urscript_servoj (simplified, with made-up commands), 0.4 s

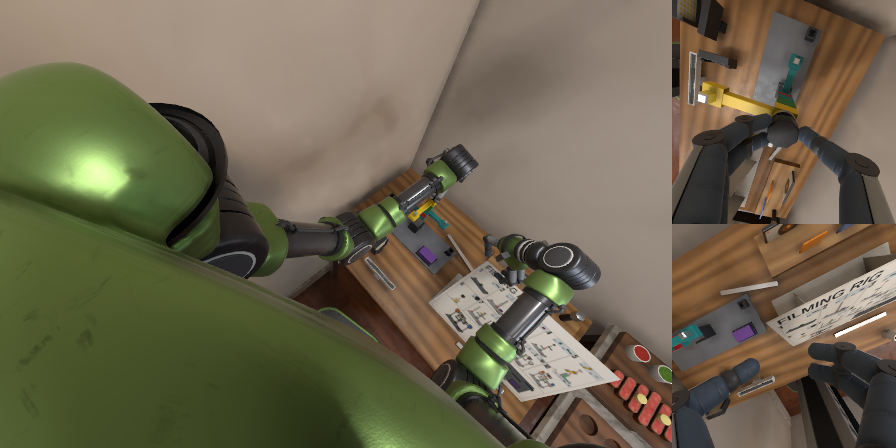R joints 6 5 113 31 -93 126, 524 -219 320, 5 -6 -100, -58 -81 2, 46, tips 0 -32 129, 12 31 131, -12 31 131. L joints -21 29 75 -13 -66 -161, 676 22 301, 0 0 -100, 100 -4 0, 28, tips 0 23 145, 12 -21 146, -12 -23 146. Torso joints 825. Base. Camera 85 36 1029, 35 26 -90, 58 -81 0
right: servoj([0.1076, 0.0875, 1.9761, 0.5453, -1.6185, 2.2056])
right: rq_move(162)
right: set_thumb([0.000, -0.032, 0.129])
right: set_index([0.012, 0.031, 0.131])
right: set_middle([-0.012, 0.031, 0.131])
left: servoj([-0.3589, 0.5092, 1.3106, -0.2252, -1.1529, -2.8024])
left: rq_move(198)
left: set_thumb([0.000, 0.023, 0.145])
left: set_index([0.012, -0.021, 0.146])
left: set_middle([-0.012, -0.023, 0.146])
set_torso([0.825])
set_base([0.000, 0.000, 0.0000])

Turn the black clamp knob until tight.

right: servoj([0.1073, 0.0885, 1.9741, 0.5451, -1.6179, 2.2055])
right: set_thumb([0.000, -0.033, 0.129])
right: set_index([0.012, 0.031, 0.130])
right: set_middle([-0.012, 0.030, 0.130])
left: servoj([-0.4282, 0.6473, 1.0770, -0.6646, -1.5114, -1.8838])
left: rq_move(183)
left: set_thumb([0.000, 0.027, 0.145])
left: set_index([0.012, -0.025, 0.146])
left: set_middle([-0.012, -0.026, 0.146])
set_base([0.000, 0.000, 0.0001])
